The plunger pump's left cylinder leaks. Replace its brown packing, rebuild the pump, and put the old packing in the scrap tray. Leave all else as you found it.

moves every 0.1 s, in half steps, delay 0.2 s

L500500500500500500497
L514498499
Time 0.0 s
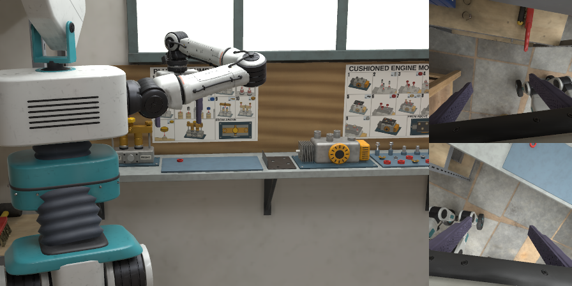C514 R470603732500600500594500535128e526552685 L282617687500600500593500536128e265567615

L538494495500496500490
L566488492500494500500
L588486490500492500493
L603486491500492500500
L608484495498492499493
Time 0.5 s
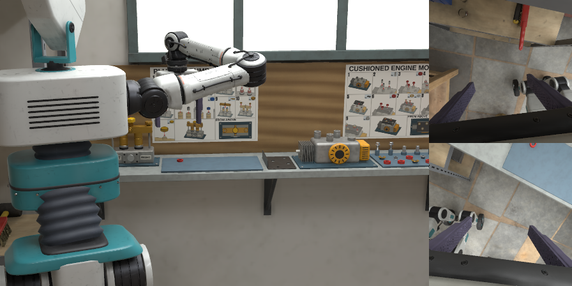C514 R470603732500600500593500535128e526552685 L289616686500600500593500538118e265567617

L609484499498490499500
L610484502498490499494e516482578
L610486504500490497500e526480586
L609486509500490497493e533482592
L609486512500492497500e543466592
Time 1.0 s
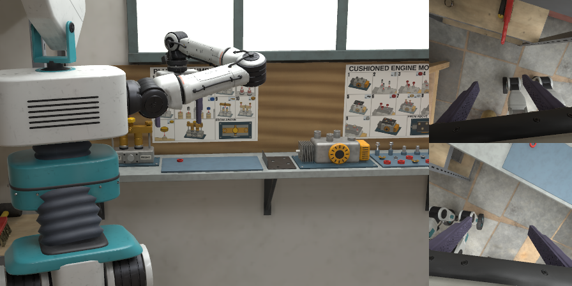C514 R470603732500600500594500535128e526552685 L321611685499600500588501547098e268564633

L608486516500492497494e553450587
L607488518500490497500e560460585
L606488522501490498494e571470587
L607488528501490498500e579474583
L607488530500490497494e586476575
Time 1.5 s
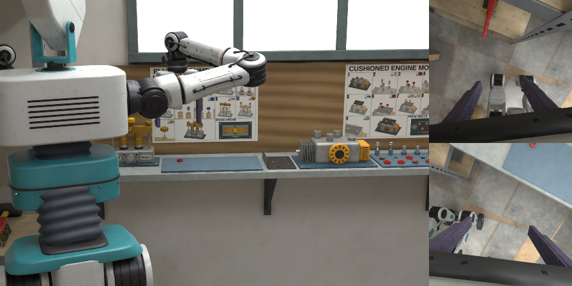C514 R470603732500600500594500535128e526552685 L351608689499600500584501554079e281555658

L606490532500490497500e589476565
L603490535501492498495
L600490535501492498500
L596490534501492498500
L577494529501492498500
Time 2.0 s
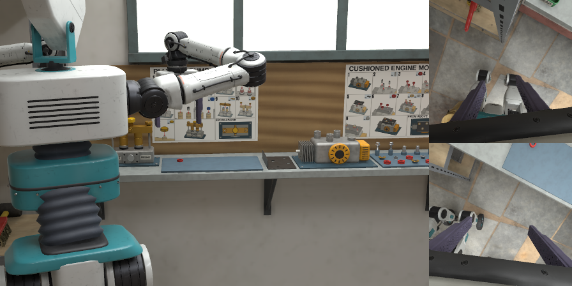C514 R470603732500600500594500535128e526552685 L379605697499600499579501562068e305548678

L554496523
L530498514
L511498506501498498497
hold
hold
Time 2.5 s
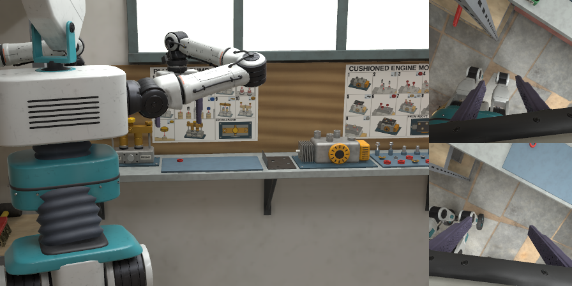C514 R470603732500600500593500535128e526552685 L395604703499600499576501565068e323546685

L500500500500502500497
L500500500500502500497
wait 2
B500500499
B497500492
B493500480
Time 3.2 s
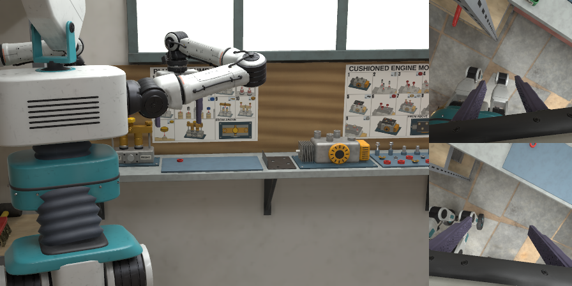C514 R470603732500600500594500535128e526552685 L395603703500600500576500565065e323546685

B489500466
R503500497 B485501453
L503500500 B482501443
B479501435
R503498500 B477501430
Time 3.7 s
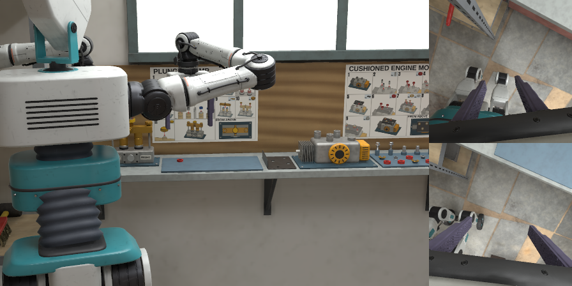C514 R479603724500600500596500528128e533553669 L402603700500600500581500559065e330546689

B476502426
R501500498 B476502426
B477502428
B478501433
B481501440
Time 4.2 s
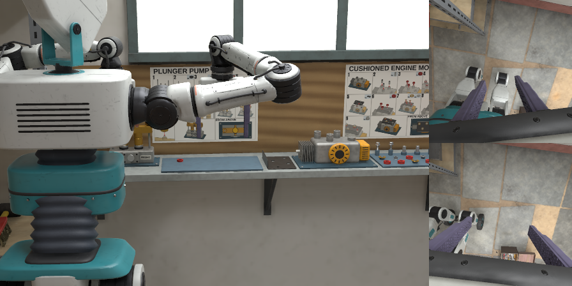C514 R505603689500600500600500503128e544554621 L425603686500600500593500537065e353546694

B484501450
R499500502 B488501461
B491500473
R499500502 B496500487
R499500502 L499500502 B500500495
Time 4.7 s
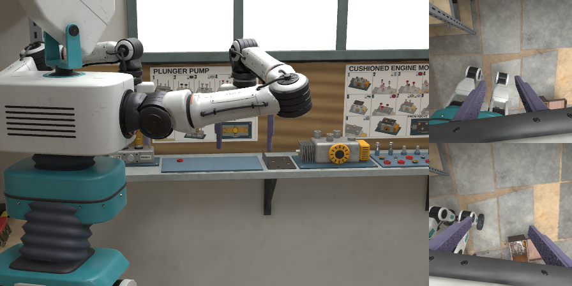C514 R521603652500600500598500479128e542554582 L442603669500600500599500513065e372546693

B504500494
B506500487
B509500479
B512499472
B515499466
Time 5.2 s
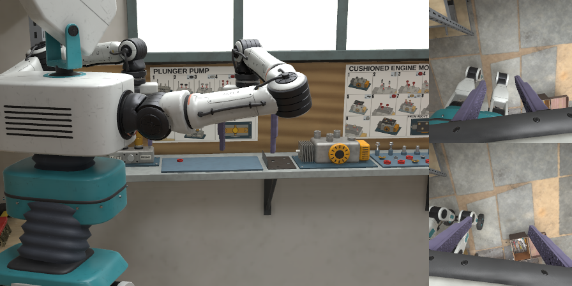C514 R523603648500600500597500475128e542553577 L445603668500600500600500509065e375546695

B518499460
R501500498 B520499454
B522499449
B524499444
L501500498 B527499439
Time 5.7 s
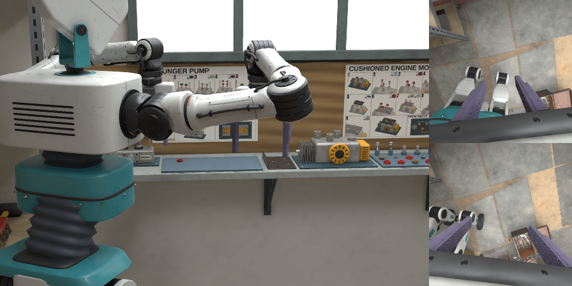C514 R531603639500600500592500462128e540553567 L457603670500600500600500495065e392546706

B529499434
B531498430
B532497427
R500502497 B534497424
B535498421
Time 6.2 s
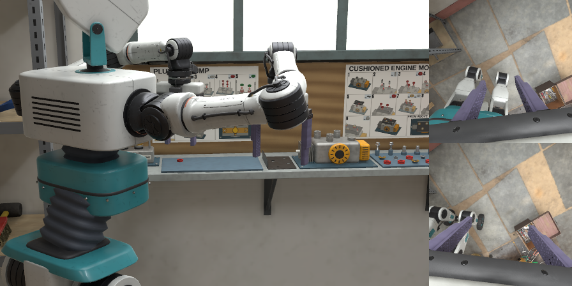C514 R543603622500600500581500441128e535553550 L478603669500600500596500472065e424546720

B535498419
B536497417
B537497416
R501500498 B537497416
B537497416
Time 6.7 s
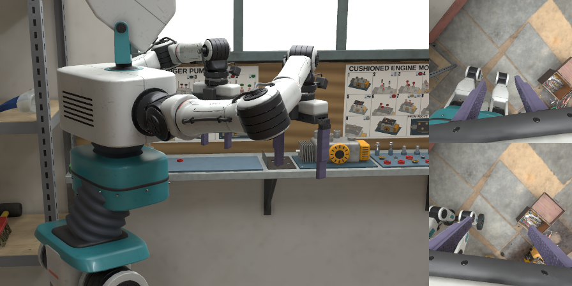C514 R551603598500600500559500420128e522554531 L503603662500600500583500445065e467546727

B537497416
B536497417
B535498419
B535498421
L500500500 B534498424
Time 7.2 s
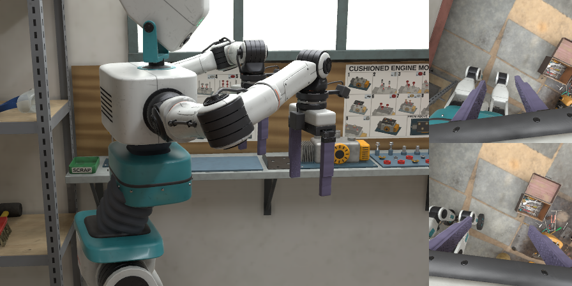C514 R552603570500600500531500405128e503554516 L527603647500600500561500421065e513546719

B532498427
B530498430
B529498434
R500500500 B527498439
B525499444
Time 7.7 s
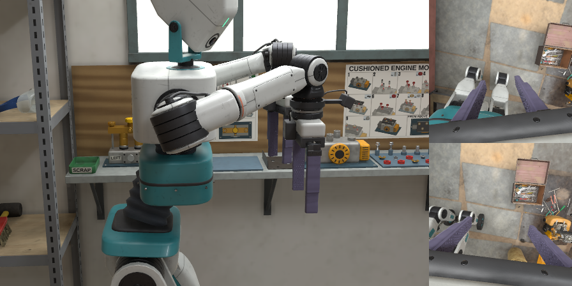C514 R546603546500600500503500400128e483554509 L543603627500600500537500407065e550546701

B522499449
B520499455
B518499460
R500500500 B515500466
B512500473
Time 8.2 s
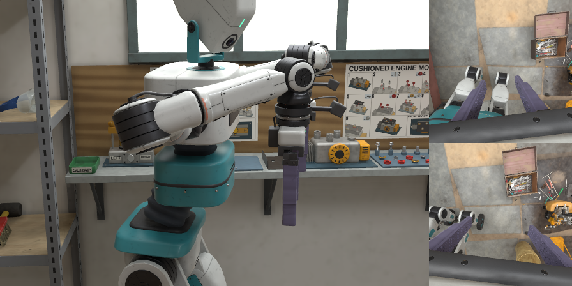C514 R538603532500600500484500401128e468554507 L550603612500600500518500402065e573546681

L499500502 B509500480
R500500500 B506500486
R502500501 L502500501 B503500492
B501500499
B501500505
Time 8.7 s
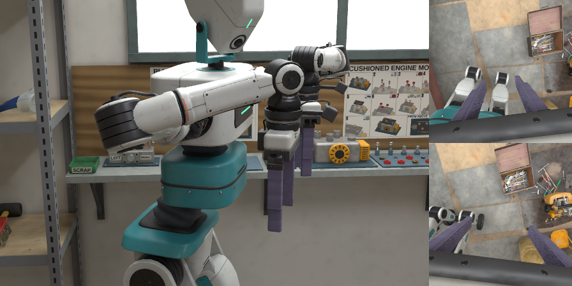C514 R532603525500600500473500404128e461553507 L553603602500600500508500400065e582546671

B503500511
B505500516
B506500521
B508500526
B509500532
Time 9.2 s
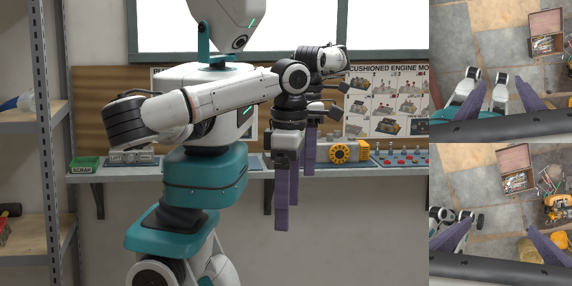C514 R536603526500600500475500403128e466552506 L556603604500600500510500400065e583546673

R503500500 L502500501500498500500 B510500537
B512501542
B513501547
B514501551
B516501555
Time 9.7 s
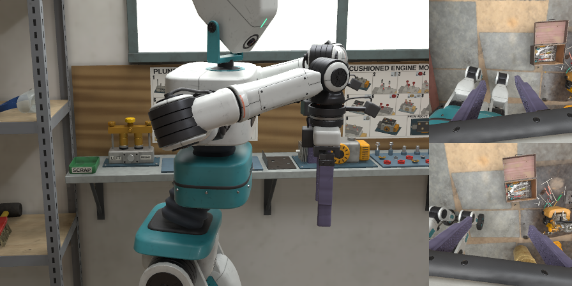C514 R556603532500600500488500401128e488552504 L565603612500600500523500403065e583546684

R502500501 B517501560
B518501564
B518501567
B519501570
B520501573
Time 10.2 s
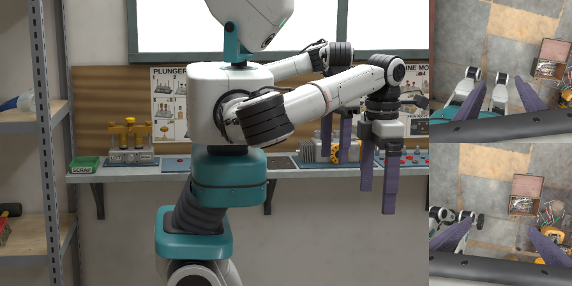C514 R587603549500600500509500400128e527551507 L578603629500600500544500410065e580546703

B522501576
B522502579
B523502581
L499500502 B523502582
B523502583
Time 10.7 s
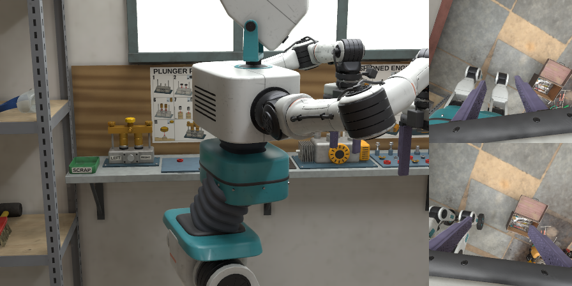C514 R617603576500600500534500406128e574551522 L589603651500600500565500424065e571546726

B523502585
L499500502 B524501586
B524501586
B524502586
R499500502 B524502585
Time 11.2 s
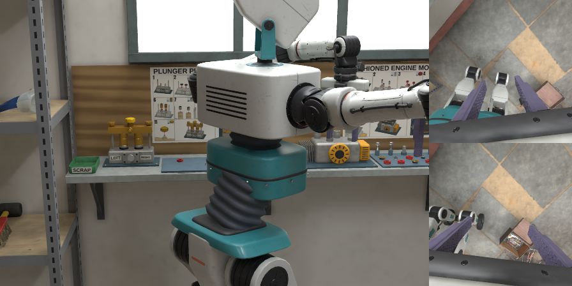C514 R644603619500600500562500421128e620551555 L593603682500600500585500448065e553546748

B524502584
B523502583
B523502582
B522502581
B522502579
